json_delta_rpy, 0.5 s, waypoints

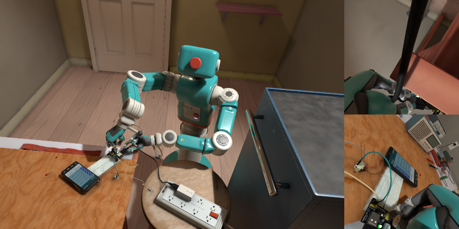R 524 -136 803, 0 0 -100, 85 -52 0, 0, tips 14 29 54, 12 31 82, 4 29 49, -7 27 44, -14 26 39. L 483 -116 765, 95 -31 2, 31 95 10, 0, tips 9 -25 82, 15 -29 81, 5 -40 84, -7 -27 39, -14 -27 35. Camera 953 245 1426, -71 -29 -64, -43 90 6

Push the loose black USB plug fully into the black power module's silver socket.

{"right": {"position": {"x": 0.0, "y": 0.2, "z": 0.2}, "thumb": {"thumb_x": 0.4, "thumb_y": 0.7, "thumb_z": 0.4}, "index": {"index_x": -0.5, "index_y": 1.4, "index_z": 0.3}, "middle": {"middle_x": 0.0, "middle_y": 0.0, "middle_z": -0.1}, "ring": {"ring_x": 0.0, "ring_y": 0.0, "ring_z": 0.3}, "little": {"little_x": -0.5, "little_y": -0.1, "little_z": 0.5}}, "left": {"position": {"x": 0.0, "y": 0.0, "z": 0.1}, "thumb": {"thumb_x": 1.3, "thumb_y": -9.0, "thumb_z": -3.1}, "index": {"index_x": -0.6, "index_y": 1.1, "index_z": -0.9}, "middle": {"middle_x": -0.7, "middle_y": 8.3, "middle_z": -3.6}, "ring": {"ring_x": -0.1, "ring_y": 0.3, "ring_z": 0.4}, "little": {"little_x": 0.2, "little_y": 0.0, "little_z": -0.1}}}
